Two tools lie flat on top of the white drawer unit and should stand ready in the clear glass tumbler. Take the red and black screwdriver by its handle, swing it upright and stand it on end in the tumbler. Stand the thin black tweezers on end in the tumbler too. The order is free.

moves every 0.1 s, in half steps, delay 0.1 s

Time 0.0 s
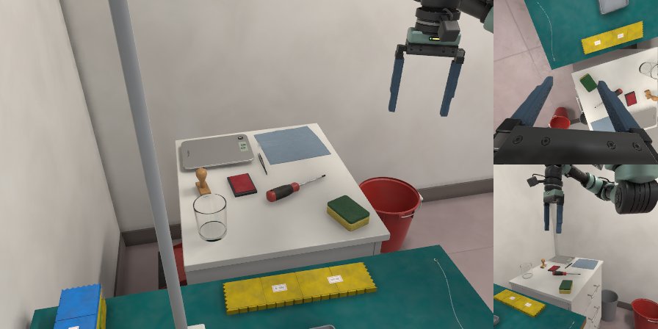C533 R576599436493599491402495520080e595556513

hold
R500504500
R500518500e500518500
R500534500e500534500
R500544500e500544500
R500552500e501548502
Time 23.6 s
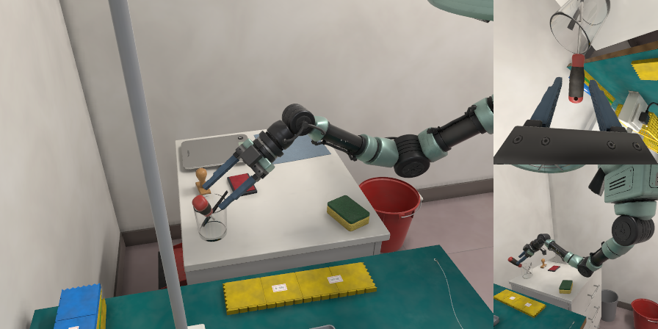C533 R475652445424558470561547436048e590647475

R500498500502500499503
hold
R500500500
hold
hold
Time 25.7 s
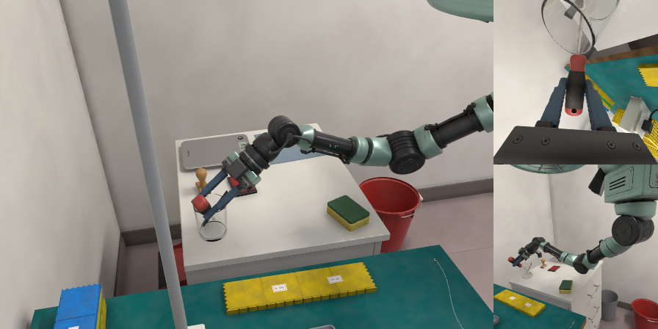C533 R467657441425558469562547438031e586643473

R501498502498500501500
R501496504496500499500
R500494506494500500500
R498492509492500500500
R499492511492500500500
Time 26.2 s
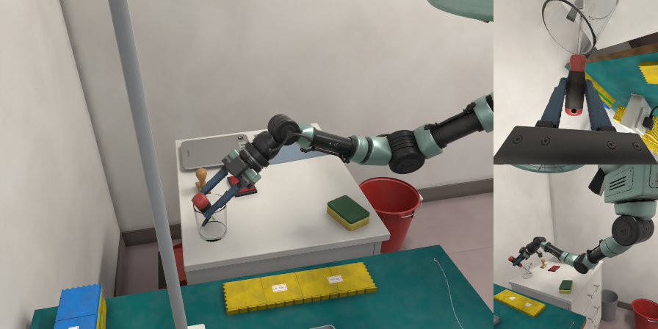C533 R467656442425557467563545436031e586643473

R500494508492500500500
R500498506
R501502502498500501500
R501502502
hold
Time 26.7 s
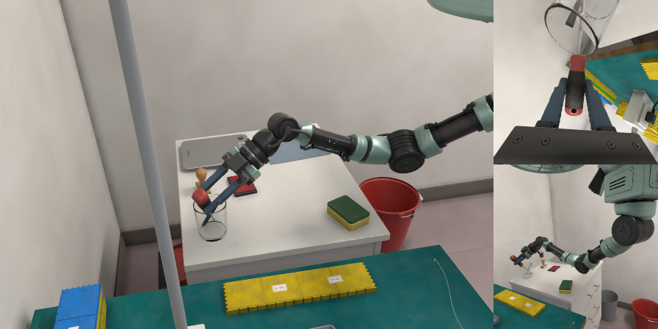C533 R467656444425556464562542434031e587644474

hold
R500502500
R501504502500500500519
hold
hold
hold
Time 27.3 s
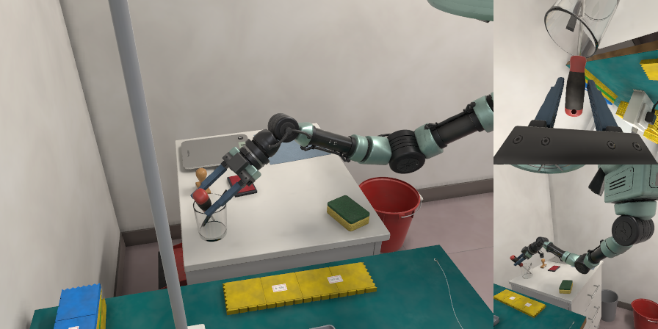C533 R467656444425555464562542434048e587644474

R502500499
R506496500
R512490505500500500505
R524480512
R535472519502500499508
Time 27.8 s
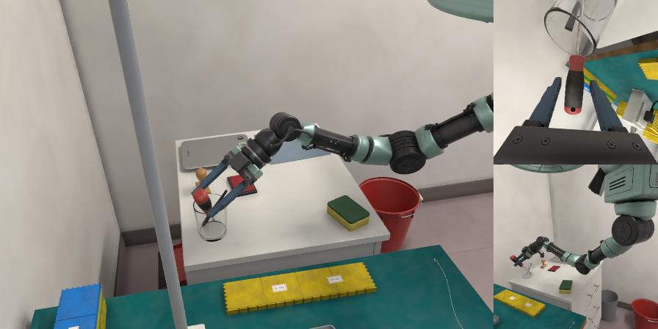C533 R469655445425555464562542434054e588645475

R546462524501500498500
R553454526501500496508
R560450527503500495500
R562448528504498493507
R558452529504498493500
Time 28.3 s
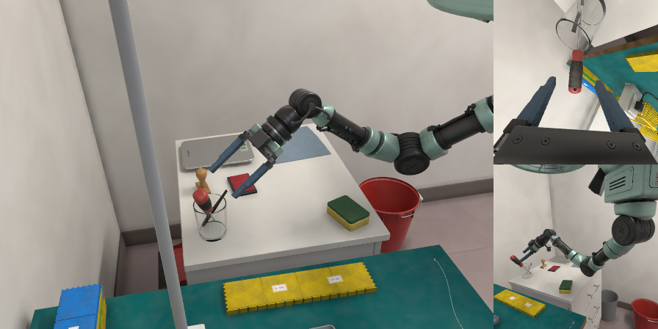C533 R482644451426558465563541434070e592648479

R549462526502500493503
R536474517
R524484512501500496500
R512494505
R502498501
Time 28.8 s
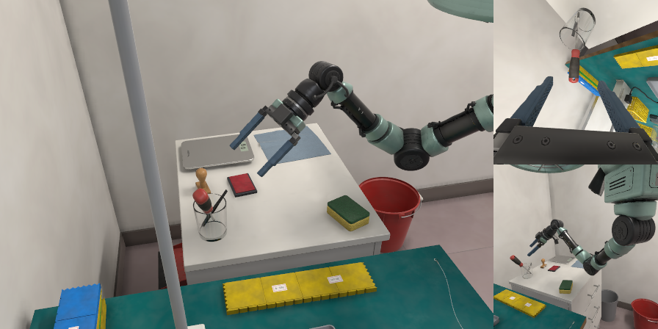C533 R494635457429562466565539435080e594648483

hold
hold
hold
hold
hold
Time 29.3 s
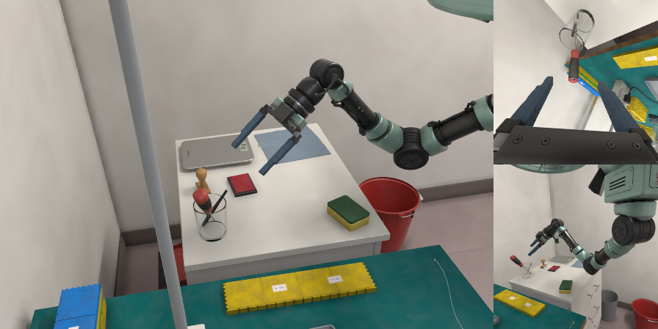C533 R495635457430563466566539435080e594647484

hold
hold
hold
hold
hold
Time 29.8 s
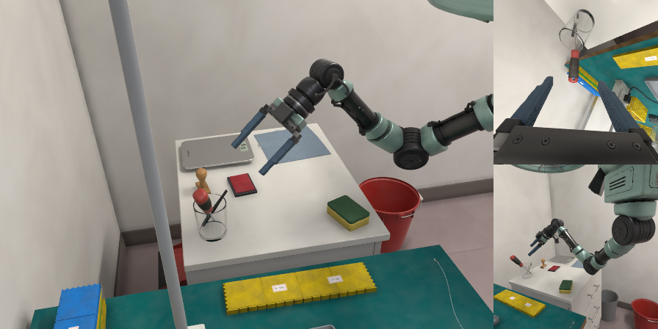C533 R495635457430563466566539435080e594647484

done
